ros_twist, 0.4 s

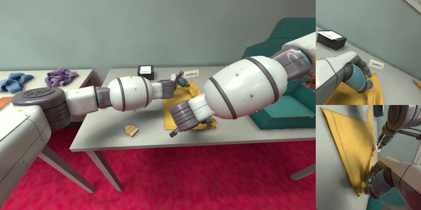R 624 -284 45, -1 -79 -61, 100 -2 1, 14, tips 21 41 153, 30 75 154, 6 75 154. L 905 -246 64, 27 -83 -48, -95 -31 0, 12, tips 22 -42 154, 30 -74 155, 6 -74 155. Base. Head -5 42. Camera 247 -7 491, 74 -7 -67, -9 -100 0

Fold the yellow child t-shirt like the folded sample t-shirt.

right_twist: {linear: {x: 0.000, y: 0.045, z: 0.021}, angular: {x: 0.28, y: 0.01, z: 0.00}}
right_gripper: {position: 0.030}
right_thumb: {thumb_x: 0.000, thumb_y: -0.021, thumb_z: 0.000}
right_index: {index_x: 0.000, index_y: 0.023, index_z: 0.000}
right_middle: {middle_x: 0.000, middle_y: 0.024, middle_z: 0.001}
left_twist: {linear: {x: 0.000, y: 0.064, z: 0.016}, angular: {x: 0.20, y: 0.06, z: -0.03}}
left_gripper: {position: 0.026}
left_thumb: {thumb_x: -0.001, thumb_y: 0.019, thumb_z: -0.001}
left_index: {index_x: 0.000, index_y: -0.021, index_z: 0.000}
left_middle: {middle_x: 0.000, middle_y: -0.023, middle_z: 0.000}
cmd_vel: {linear: {x: 0.000, y: 0.000}, angular: {z: 0.000}}
head: {pan: 0.00, tilt: 0.00}
